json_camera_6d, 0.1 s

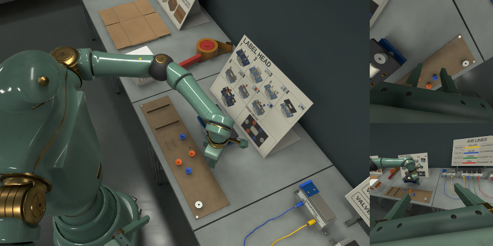R -51 259 723, 66 -28 70, 71 54 -46, 110. L 109 129 1168, 1 58 81, -45 73 -52, 45. Base. Camera 2000, 0 -58 -81
{"right": {"position": [-0.051, 0.259, 0.723], "rotation": [0.251, -0.795, -0.552, 0.707, 0.540, -0.457], "gripper": 0.110}, "left": {"position": [0.109, 0.129, 1.168], "rotation": [0.895, 0.358, -0.265, -0.445, 0.729, -0.520], "gripper": 0.045}, "base": [0.000, 0.000, 0.000]}

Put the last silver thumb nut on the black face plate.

{"right": {"position": [-0.050, 0.259, 0.723], "rotation": [0.251, -0.795, -0.552, 0.707, 0.540, -0.457], "gripper": 0.110}, "left": {"position": [0.088, 0.176, 1.151], "rotation": [0.959, 0.227, -0.170, -0.283, 0.780, -0.558], "gripper": 0.045}, "base": [0.000, 0.000, 0.000]}
